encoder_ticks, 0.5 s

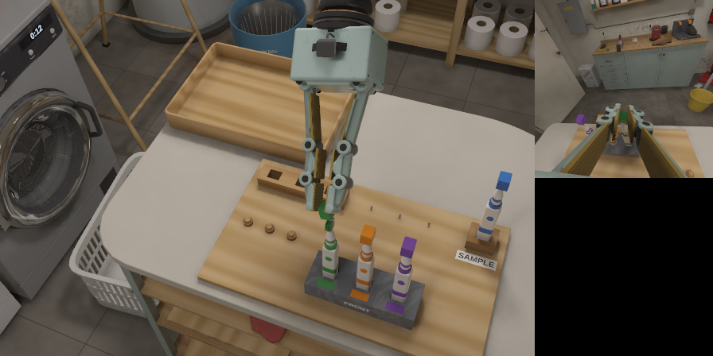R joints 2 42 92 53 74 65, 811 229 1134, -17 78 -61, 97 1 -26, 17. Torso joints 159. Camera 629 723 1839, 30 -55 -78, -91 -40 -8
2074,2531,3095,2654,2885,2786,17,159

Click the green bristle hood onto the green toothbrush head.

2071,2532,3102,2657,2878,2780,9,159
